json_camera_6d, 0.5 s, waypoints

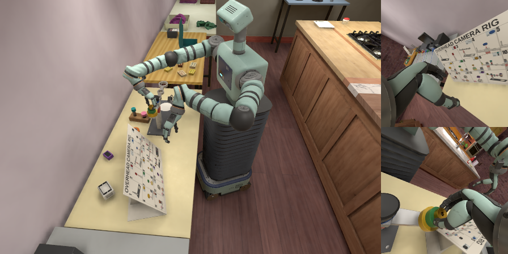R -222 -120 1156, 2 72 69, 80 40 -44, 26, tips 13 19 105, 18 58 106, 4 58 105. L -88 40 949, 8 73 67, 56 -59 58, 59, tips 13 -3 105, 18 -75 105, 3 -75 106. Base. Camera 1762, -1 -71 -70
{"right": {"position": [-0.222, -0.120, 1.156], "rotation": [0.593, -0.564, 0.574, 0.805, 0.402, -0.436], "gripper": 0.026, "thumb": [0.013, 0.019, 0.105], "index": [0.018, 0.058, 0.106], "middle": [0.004, 0.058, 0.105]}, "left": {"position": [-0.088, 0.040, 0.949], "rotation": [-0.826, -0.331, 0.457, 0.559, -0.592, 0.581], "gripper": 0.059, "thumb": [0.013, -0.003, 0.105], "index": [0.018, -0.075, 0.105], "middle": [0.003, -0.075, 0.106]}, "base": [0.000, 0.000, 0.000]}

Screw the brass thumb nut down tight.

{"right": {"position": [-0.221, -0.120, 1.155], "rotation": [0.958, -0.209, 0.198, 0.288, 0.672, -0.683], "gripper": 0.007, "thumb": [0.013, 0.032, 0.102], "index": [0.017, 0.046, 0.103], "middle": [0.004, 0.053, 0.104]}, "left": {"position": [-0.088, 0.039, 0.950], "rotation": [-0.827, -0.338, 0.450, 0.559, -0.590, 0.583], "gripper": 0.060, "thumb": [0.013, -0.003, 0.105], "index": [0.018, -0.075, 0.105], "middle": [0.003, -0.075, 0.106]}, "base": [0.000, 0.000, 0.000]}
